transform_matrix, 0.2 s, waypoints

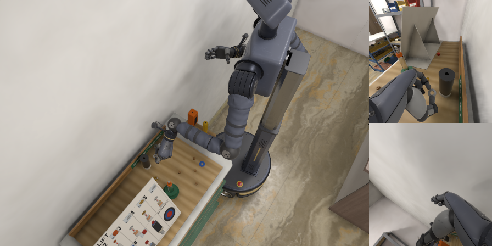R 265 -58 379, -5 96 28, 99 1 15, 96, tips 15 -12 123, 21 106 124, 4 106 125, -13 107 122, -28 104 102. L 401 479 91, 45 20 -87, 41 -91 0, 8, tips 18 -29 107, 18 -62 108, 6 -44 67, -10 -40 60, -21 -40 54. Camera -21 972 1500, 22 -46 -86, -92 -40 -2
right matrix: -0.139 0.989 -0.047 0.265 -0.283 0.006 0.959 -0.058 0.949 0.147 0.279 0.379; gripper: 0.096; thumb: 0.015 -0.012 0.123; index: 0.021 0.106 0.124; middle: 0.004 0.106 0.125; ring: -0.013 0.107 0.122; little: -0.028 0.104 0.102
left matrix: 0.791 0.410 0.455 0.401 0.355 -0.912 0.204 0.479 0.498 0.001 -0.867 0.091; gripper: 0.008; thumb: 0.018 -0.029 0.107; index: 0.018 -0.062 0.108; middle: 0.006 -0.044 0.067; ring: -0.010 -0.040 0.060; little: -0.021 -0.040 0.054

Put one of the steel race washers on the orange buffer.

right matrix: -0.139 0.989 -0.046 0.265 -0.282 0.005 0.959 -0.058 0.949 0.147 0.278 0.379
left matrix: 0.753 0.496 0.432 0.367 0.430 -0.868 0.247 0.502 0.498 0.000 -0.867 0.127; gripper: 0.000; thumb: 0.017 -0.031 0.106; index: 0.019 -0.057 0.105; middle: 0.006 -0.045 0.066; ring: -0.010 -0.041 0.058
